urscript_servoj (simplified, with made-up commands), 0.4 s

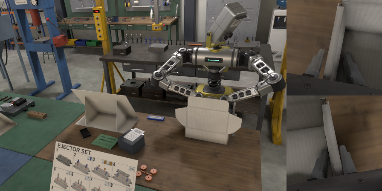R joints 75 24 -108 110 -141 88 -88, 431 -96 31, 49 -21 -85, 1 -97 24, 24. L joints 84 32 -120 115 -140 79 -84, 428 156 27, 48 22 -85, 0 -97 -25, 40. Torso joints 475. Base. Camera 1689 193 939, -81 -37 -46, -38 92 -8
right: servoj([1.3087, 0.4181, -1.8873, 1.9159, -2.4564, 1.5292, -1.5276])
right: rq_move(199)
left: servoj([1.4658, 0.5545, -2.0945, 2.0131, -2.4407, 1.3740, -1.4673])
left: rq_move(162)
set_torso([0.475])
set_base([0.000, 0.000, 0.0000])

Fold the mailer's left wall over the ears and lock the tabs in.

right: servoj([1.4288, 0.4256, -1.7866, 2.0969, -2.3089, 1.7218, -1.4840])
right: rq_move(126)
left: servoj([1.6153, 0.6120, -2.0039, 2.2292, -2.2909, 1.5320, -1.4638])
set_base([0.000, 0.000, 0.0003])
